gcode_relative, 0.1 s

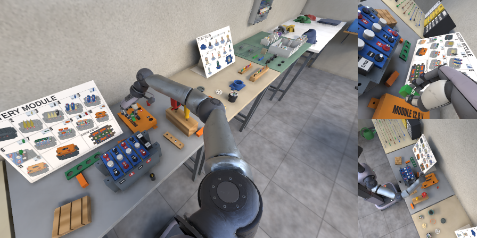R 566 -250 155, 0 0 -100, 47 88 0, 9, tips 12 27 105, 20 48 106, 5 50 105, -9 36 47. Base. Head -48 49. Camera 104 -60 641, 44 -49 -75, -75 -66 0

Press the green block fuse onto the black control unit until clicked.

G91 G1 X-22.7 Y6.1 Z1.0 A0.0 B-0.1 C4.4 S0.0
M100 (base) -0.1 -0.3 0.0
